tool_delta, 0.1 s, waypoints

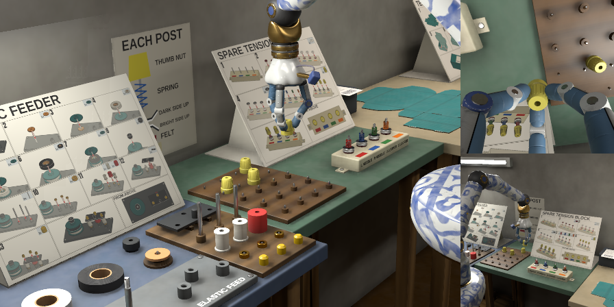R 107 458 1537, 0 100 0, -99 0 -14, 19, tips 0 -17 147, 15 10 147, -15 8 146. Base. Camera 582, -1 32 95, 100 4 0

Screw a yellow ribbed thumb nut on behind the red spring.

R489429481500500401485t500512495i485490492m512493494 B500500500
